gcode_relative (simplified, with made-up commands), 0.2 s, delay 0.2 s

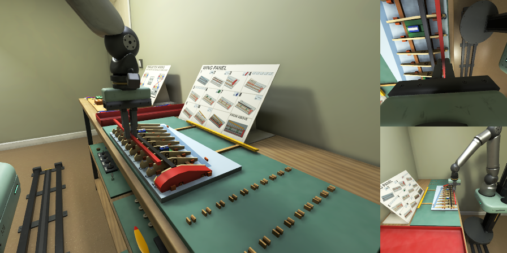R 402 61 79, 0 0 -100, -100 1 0, 7. Camera 265 -420 250, 54 78 -30, 82 -57 1

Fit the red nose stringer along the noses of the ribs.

G91 G1 X-0.3 Y-0.3 Z-1.2 A0.0 B0.0 C0.0 S0.0
